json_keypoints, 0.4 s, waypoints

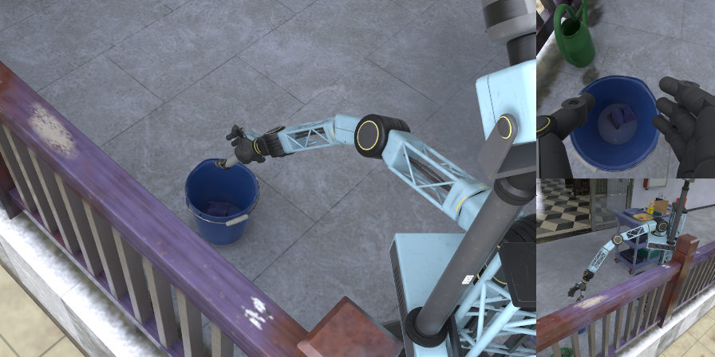R 837 620 463, 39 59 -71, 84 -54 1, 84, tips 0 -54 176, 30 52 178, 0 53 178, -30 53 178. Camera -587 624 2263, 59 -6 -81, -3 -100 6
{"arm": {"points": [790.2, 549.7, 548.2, 793.0, 648.3, 462.4, 880.3, 592.4, 463.7], "thumb": [0.0, -54.4, 175.6], "index": [30.3, 52.3, 178.0], "middle": [0.0, 52.6, 177.7], "ring": [-30.3, 52.7, 178.0]}}

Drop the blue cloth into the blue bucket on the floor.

{"arm": {"points": [769.6, 533.9, 625.0, 757.6, 641.5, 539.3, 873.2, 568.2, 540.4], "thumb": [0.0, -72.6, 175.7], "index": [30.3, 70.5, 178.1], "middle": [0.0, 70.2, 177.8], "ring": [-30.3, 70.4, 178.3]}}
